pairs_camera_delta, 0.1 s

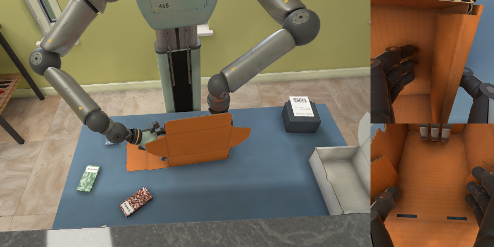R -43 82 1003, 87 21 45, 21 68 -71, 101, tips 0 -60 145, 23 63 146, 0 59 147, -23 59 147. L 147 65 1022, 15 62 77, 98 -19 -4, 50, tips 0 35 145, 23 -33 146, 0 -33 146, -23 -34 146. Base. Camera 858, -6 -64 -77

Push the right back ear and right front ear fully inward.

R: position x=-19 y=+2 z=+0 rotation rx=+0.3 ry=+0.1 rz=+0.1 grip=-7 thumb thumb_x=+0 thumb_y=+4 thumb_z=+0 index index_x=+0 index_y=-7 index_z=+1 middle middle_x=+0 middle_y=-5 middle_z=+0 ring ring_x=+0 ring_y=-4 ring_z=+0 | L: position x=+2 y=+8 z=+11 rotation rx=+0.5 ry=+0.9 rz=-1.2 grip=+7 thumb thumb_x=+0 thumb_y=+0 thumb_z=+0 index index_x=+0 index_y=-10 index_z=+1 middle middle_x=+0 middle_y=-8 middle_z=+2 ring ring_x=+0 ring_y=-12 ring_z=+2 | base forward=+0 left=+0 turn_left=+0.0
